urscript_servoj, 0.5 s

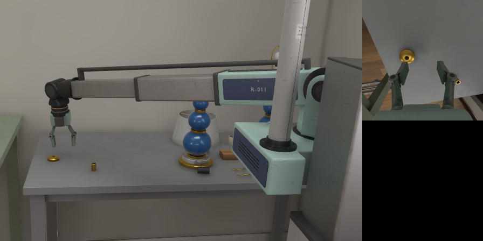R joints -48 80 273 273 -7 -81 -126, 723 721 793, 7 -9 -99, -8 -99 8, 65. Torso joints 706. Base. Camera -983 609 1412, 94 -20 -29, -18 -98 7
servoj([-0.8465, 1.3942, 0.273, 0.273, -0.1157, -1.4152, -2.1965])
rq_move(82)
set_torso([0.706])
set_base([0.000, 0.000, 0.0000])

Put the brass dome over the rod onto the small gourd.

servoj([-0.8417, 1.3749, 0.291, 0.291, -0.0034, -1.3731, -2.3068])
